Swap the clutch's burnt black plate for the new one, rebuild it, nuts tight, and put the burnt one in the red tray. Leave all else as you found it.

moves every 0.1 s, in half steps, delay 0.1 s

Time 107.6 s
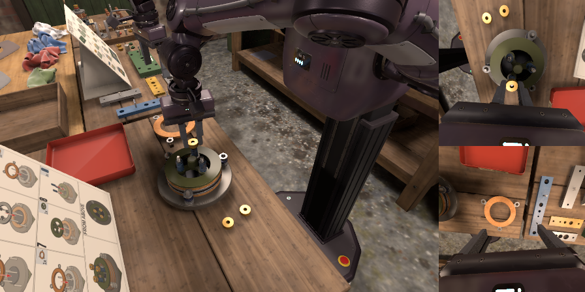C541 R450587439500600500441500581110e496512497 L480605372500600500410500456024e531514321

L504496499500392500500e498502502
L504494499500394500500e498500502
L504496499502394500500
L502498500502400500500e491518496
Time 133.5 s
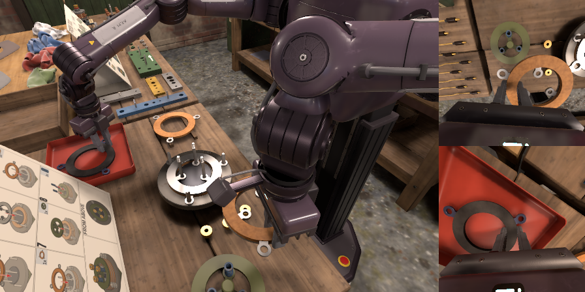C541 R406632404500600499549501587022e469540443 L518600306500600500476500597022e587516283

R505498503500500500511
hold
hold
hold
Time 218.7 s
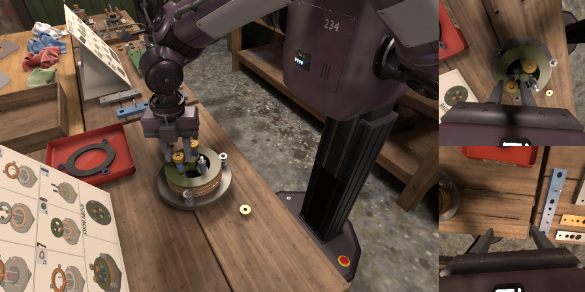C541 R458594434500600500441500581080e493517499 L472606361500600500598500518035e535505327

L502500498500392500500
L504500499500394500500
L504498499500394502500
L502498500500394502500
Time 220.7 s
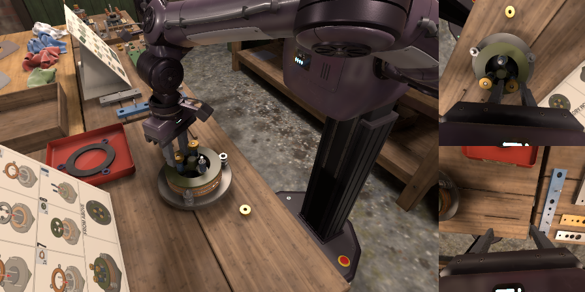C541 R458594434500600500441500581080e493517499 L472606361500600500462499408035e531516319

L504498499502400500466
L504498499502442500500
L502500498500494500500
L502498500500548500500e500486512
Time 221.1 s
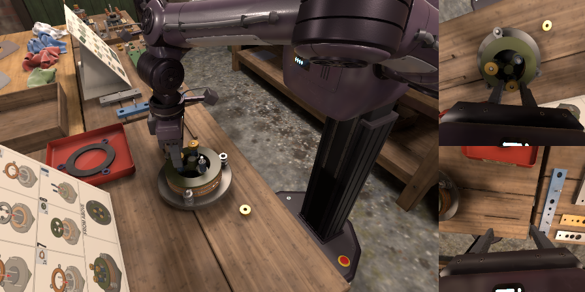C541 R458594434500600500441500581080e493517499 L472606361500600500499500400032e531518318

L504498499500588500500
L504498499500604500500
L504498497500608500500e506474519
L504498497500608502500
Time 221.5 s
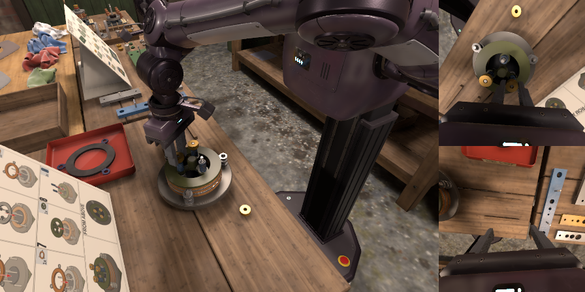C541 R458594434500600500441500581080e493517499 L472606361500600500427500431026e532512321

L504498497500606500500
L504498497498606500500e507472527
L504498497498608502500
L504498497498606500500
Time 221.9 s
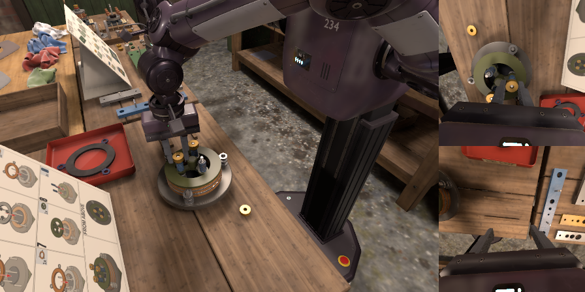C541 R458594434500600500441500581080e493517499 L472606361500600501400500497026e534507325

L504498497498606500500e506476529
L502498498500606502500
L502498498500606502500
L502498498498608502500e500496510
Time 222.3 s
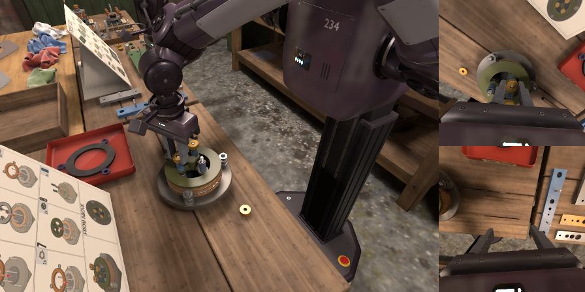C541 R458594434500600500441500581080e493517499 L472606361500600500438500578026e536501331

L502498498500608502500e496502503
L502498498500606500500e497502505
L502498498500606502500e496502503
L502498498500606502500e496504501
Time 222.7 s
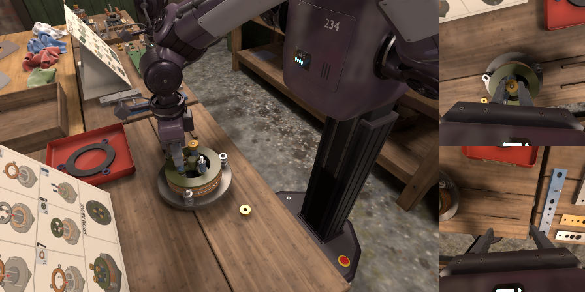C541 R458594434500600500441500581080e493517498 L472606361500600500505500600026e536501331

L502498498500608500500e497502507
L502498500500608500500e497502507
L502498500500606502500e496502503
L502498500500606502500e496506499
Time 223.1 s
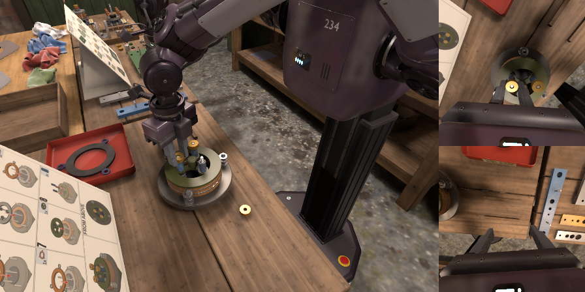C541 R458594434500600500441500581080e493517499 L472607361500600500583500556026e536501331

L502498500500608500500e496506499
L502498500500608500500e496502503
L502498500500606502500e497500507
L502498500500606502500e497502505
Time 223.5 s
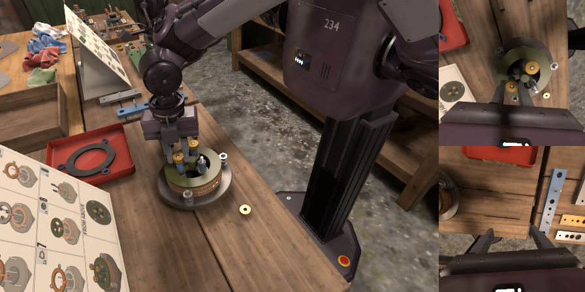C541 R458594434500600500441500581080e493517499 L472607361500600500597500477026e536501331

L502498500500608500500
L504498499500608502500
L504498499500600502500
L504498499500560500500
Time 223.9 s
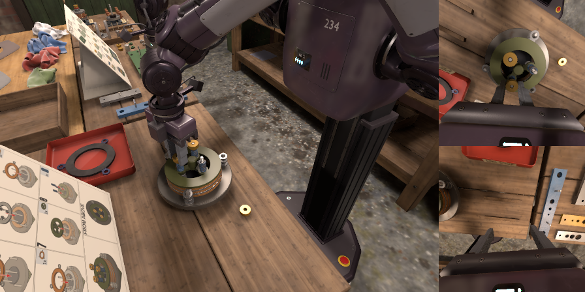C541 R458594434500600500441500581080e493517499 L472607361500600500559500419026e538498336

L504498499500520500500
hold
hold
L504498499500496500514
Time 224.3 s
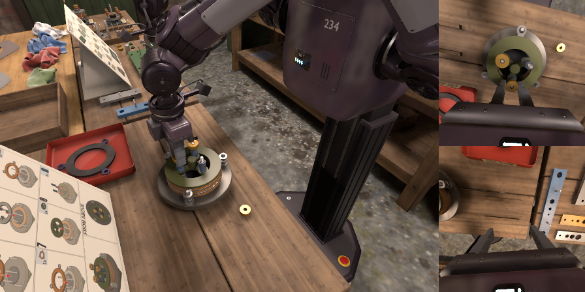C541 R458594434500600500441500581080e493517499 L472607361500600500551500414026e538497336

L504498499500484500508
L504498499500448500500
L504498499500412500500
L504498499500396500500
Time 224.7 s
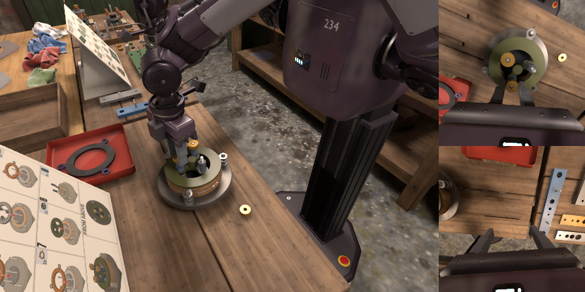C541 R458594434500600500441500581080e493517499 L472607361500600500580500440034e537499333

L502500500500394500500
L502500500500394500500
L504500499500394500500
L504498497500392502500
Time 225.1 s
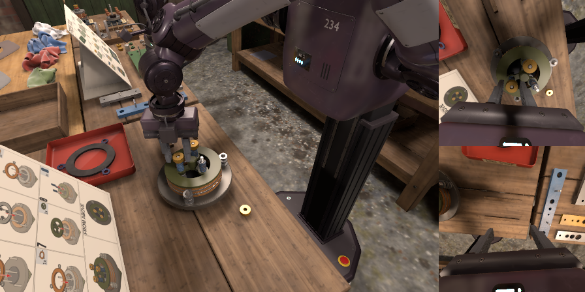C541 R458594434500600500441500581080e493517499 L472607361500600500596500528034e535505327

L504498499500392502500
L502498500500394500500
L502500500500394500500
L502500500500394500500
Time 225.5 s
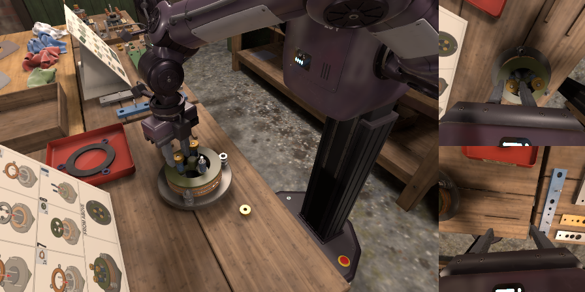C541 R458594434500600500441500581080e493517499 L472607361500600500544500590034e532511322

L504498499502394500500
L504498499500392500500
L504500497500394500500e494512499
L504500499500394500500e497500505
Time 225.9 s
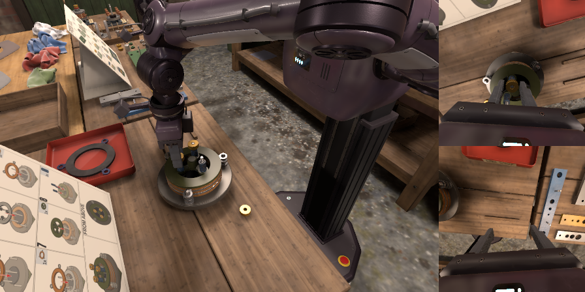C541 R458594434500600500441500581080e493517499 L472607360500600500464500593034e531516319

L502498502500392500500e497500505
L502498502500394500500e497500507
L504498497500394500500e498504502
L504498497500394500500e498504500
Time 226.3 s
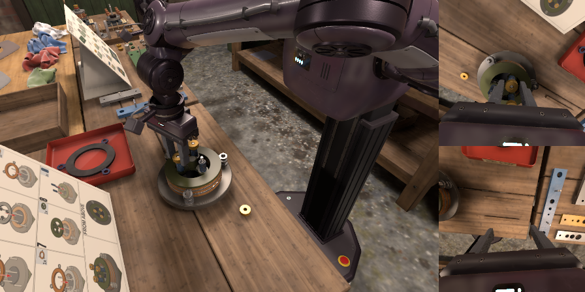C541 R458594434500600500441500581080e493517499 L472606361500600500407500536034e531516319

L504500499500394500500e496504501
L502500500500392500500e497500505
L502498500500392500500e497502505
L504498499500394500500e499500504
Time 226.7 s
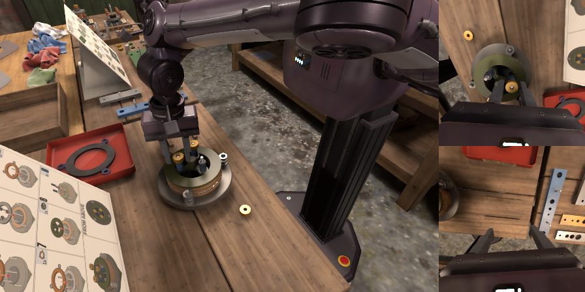C541 R458594434500600500441500581080e493517499 L472607361500600500410500456034e531516319

L504500499500394500500e499500504
L504498499500392500500e496504503
L502498500500394500500e496504503
L502500498500394500500e496506501
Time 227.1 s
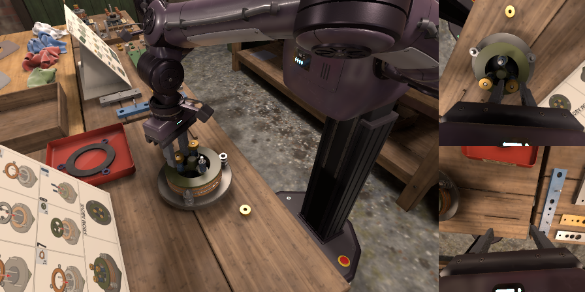C541 R458594434500600500441500581080e493517499 L472607361500600500471500404034e531516319

L504498499500402500466
L504498499500442500500
L504500499500494502500
L502498500500548502500
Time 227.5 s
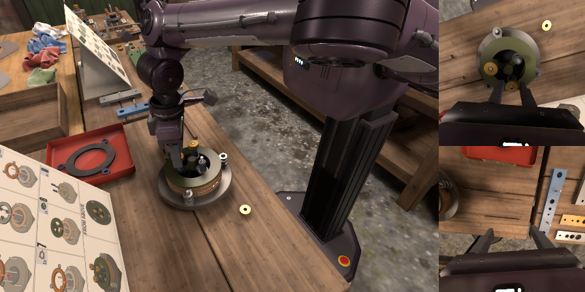C541 R458594434500600500441500581080e493517499 L472607361500600500504500400026e530518318

L504498499500588500500e505478515
L504498499500604500500
L504498499500608500500
L504498499500608500500e504472522
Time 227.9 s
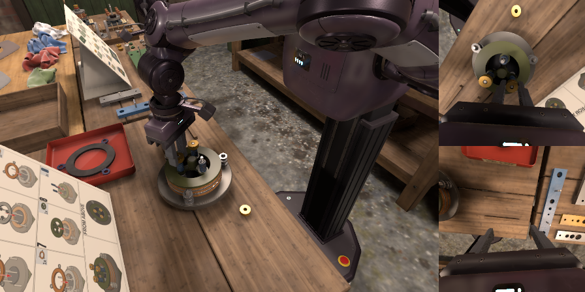C541 R458594434500600500441500581080e493517499 L472607361500600500427500431025e532513320

L504498499500606500500
L504498497500606500500
L504498497498608500500e505476527
L504498497498608500500
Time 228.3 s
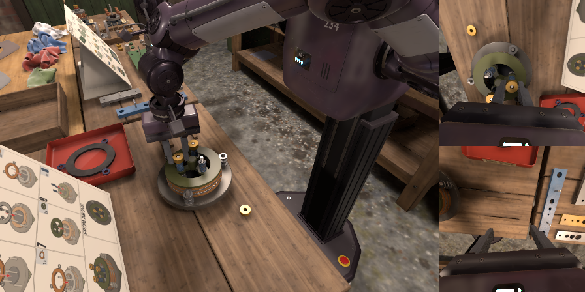C541 R458594434500600500441500581080e493517499 L472607361500600500400500507025e534507325

L502498498500606500500e506476531
L502498498500606500500
L502498498498606502500
L502498498498606502500e501492514
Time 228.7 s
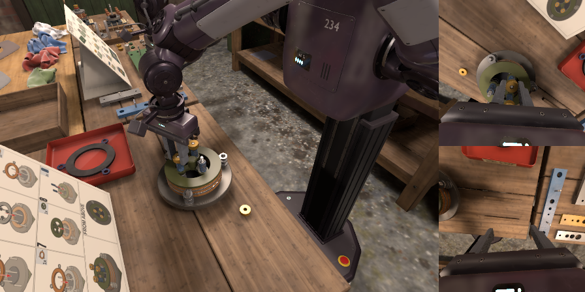C541 R458594434500600500441500581080e493517499 L472607361500600500438500578025e536501331

L502498498498606500500e497502505
L502498498500606500500e496504501
L502498498500606500500e496506499
L502498500500608500500e496504501
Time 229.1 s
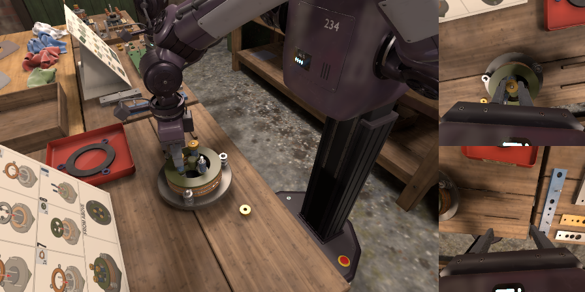C541 R458594434500600500441500581080e493517499 L472607361500600500515500599025e536502331

L502498500500608502500e497502505
L502498500500606502500e499500504
L502498500500606500500e496502503
L502498500498608500500e496504503
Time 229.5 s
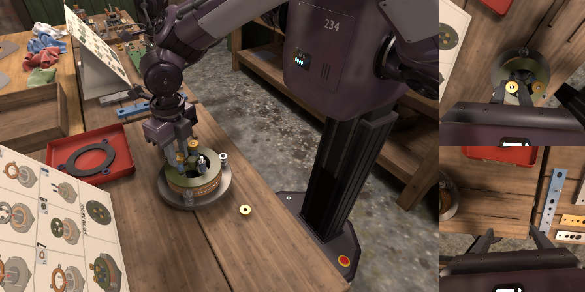C541 R458594434500600500441500581080e493517499 L472607361500600500583500556025e536501331

L502498500500608502500e499500504
L502498500500606500500e499500504
L504498499500606500500e496504503
L504498499500608500500e496506499
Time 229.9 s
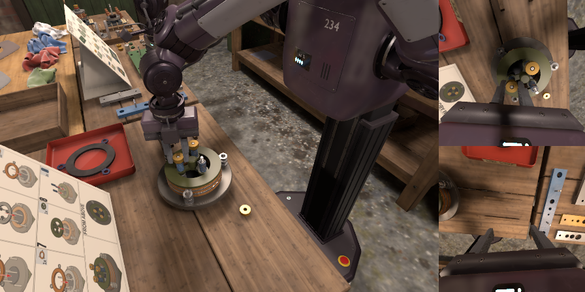C541 R458594434500600500441500581080e493517499 L472607361500600500599500487025e536501331

L504498499500608500500
L502498500500606500500
L504498499500598500514
L504498499500558502509
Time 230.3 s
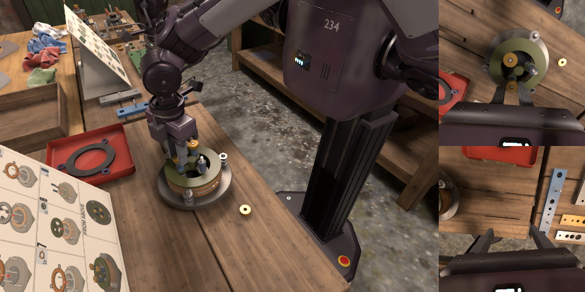C541 R458594434500600500441500581080e493517499 L472607361500600500555500417025e537498335

L504498499500508500500
L504498499500456500500
L502498498500416500500
L502498498500402500500
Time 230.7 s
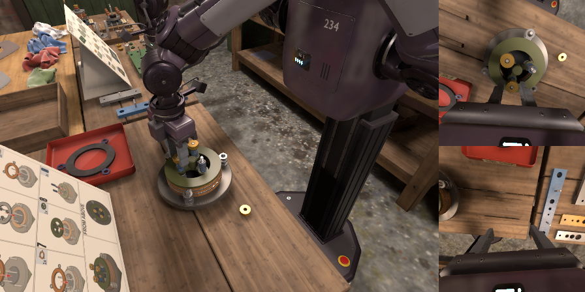C541 R458594434500600500441500581080e493517499 L472607361500600500578500438034e537500333

L502500500500402500500
L504500499500402502500
L504498499500402502500
L504498497500402500500
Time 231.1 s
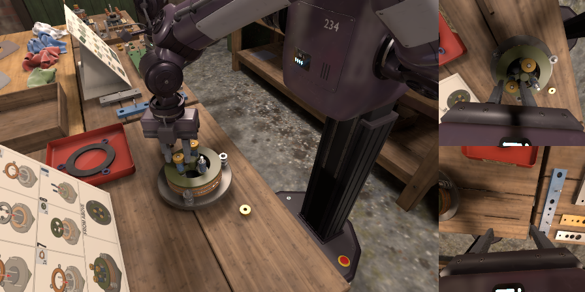C541 R458594434500600500441500581080e493517499 L472607361499600500598501519034e535505327

L504500499500402500500
L502500500500402500500
L502498500500402500500
L504498499500402500500
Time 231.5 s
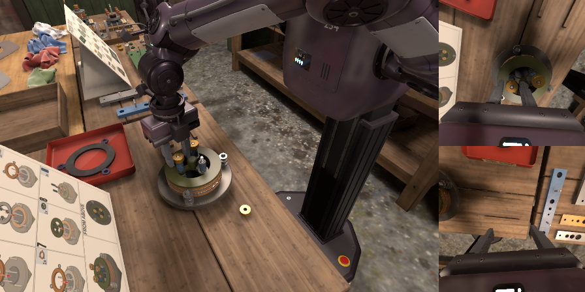C541 R458594434500600500441500581080e493517499 L472607361500600500565500576034e533511322

L504500499500400500500
L504500499500400500500
L502498498500402502500
L502498498500402502500e496508499
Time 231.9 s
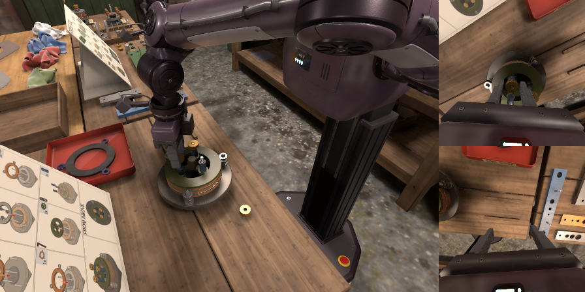C541 R458594434500600500441500581080e493517499 L472607361499600500494500600034e531517318

L504500499500402500500e497500505
L504498501500402500500e497498507
L504498499500408500500
L504498499500444500500
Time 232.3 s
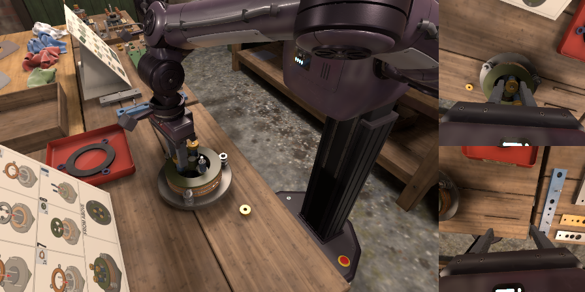C541 R458594434500600500441500581080e493517499 L472607361500600500425500566034e531517318

hold
hold
hold
L502500500500458500500e500490510
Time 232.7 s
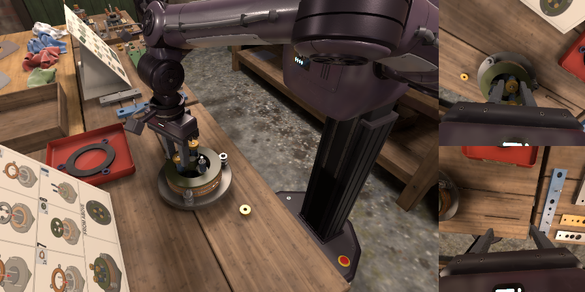C541 R458594434500600500441500581080e493517499 L472607361500600500420500560034e531518318

L502500500500414500500e500494508
L504498499500402500500e499500504
L504498497502402500500e500498502
L502498500500402502500e498500502
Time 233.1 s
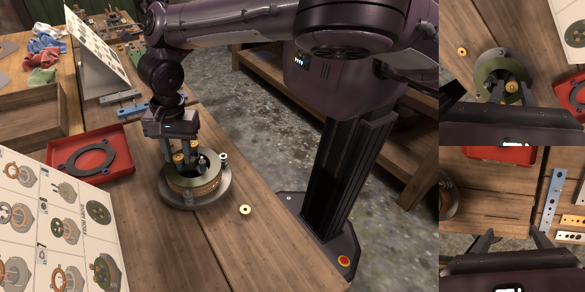C541 R458594434500600500441500581080e493517499 L472607361500600500401500489034e531516319

L504498499500408500500e496506501
L504498499500444500500
L502498500500482500500
hold
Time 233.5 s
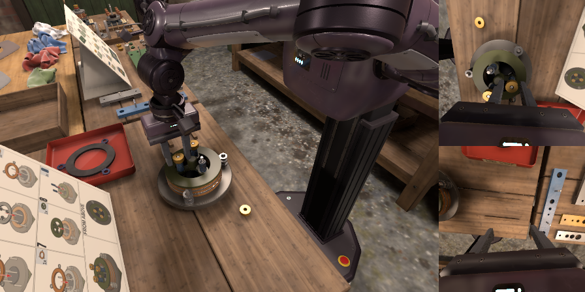C541 R458594434500600500441500581080e493517499 L472607361500600500410500456034e531517319

hold
L504500499500504500466
L504500499500512500500
L504498499500538500500
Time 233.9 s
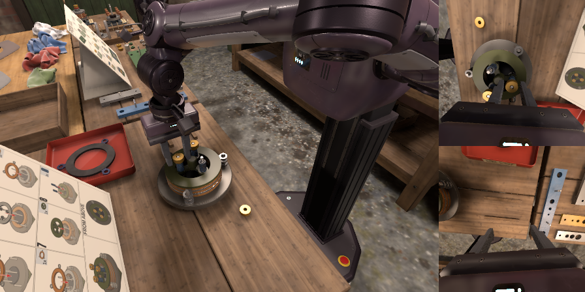C541 R458594434500600500441500581080e493517499 L472607361500600500407500464034e531517319

L504498499500566500500e505480513
L502498498500578502500
L502498500500578500500
L502498500500578500500
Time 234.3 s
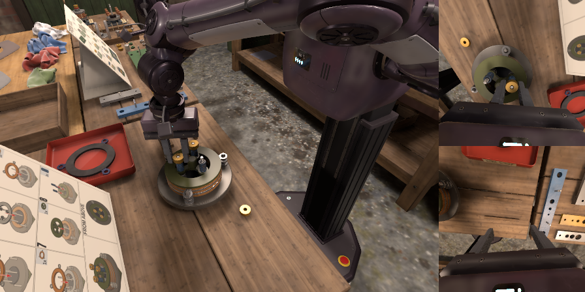C541 R458594434500600500441500581080e493517499 L472607361500600500401500514026e532512321

L502498500500580502500
L504498499500580502500e506478519
L504498499500578500500
L504498499500578500500
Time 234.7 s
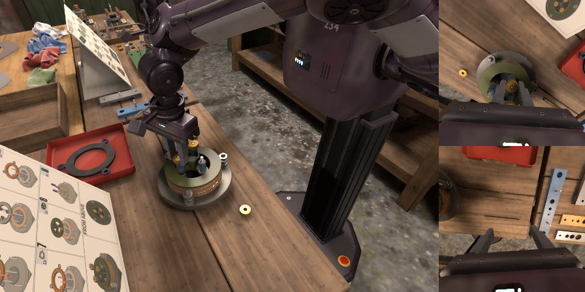C541 R458594434500600500441500581080e493517499 L472607361500600500432500574026e534508325

L504498499500578502500
L504498499500578500500
L504498499500578500500
L504498499500580500500e505480524
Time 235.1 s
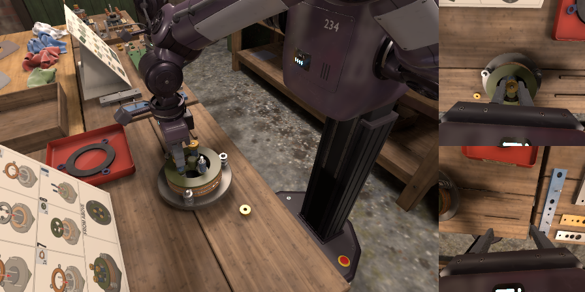C541 R458594434500600500441500581080e493517499 L472607361500600500487500599026e535504328

L504498499500580500500
L504498499500578500500e500496510
L504498499500578500500e498506500
L504498499500578500500
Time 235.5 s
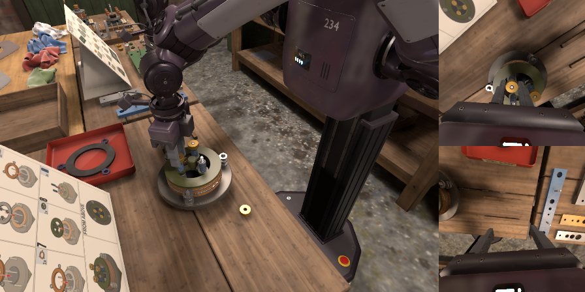C541 R458594434500600500441500581080e493517499 L472607361500600500540500592026e536502330

L504498499500578500500e497500505
L504498497500580500500e496504501
L502498500500580500500e496506499
L502498500500578500500e496506501
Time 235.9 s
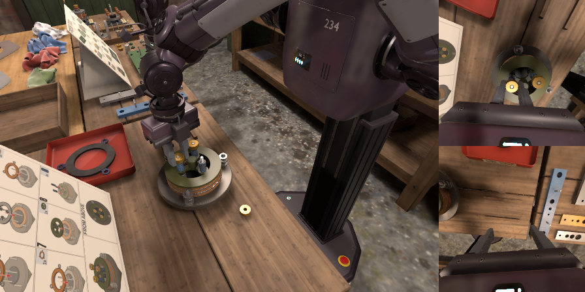C541 R458594434500600500441500581080e493517499 L472607361500600500585500552024e536502331

L502498500500578500500e496502503
L502498500500580502500e497500505
L504498499500484500500e496504503
hold
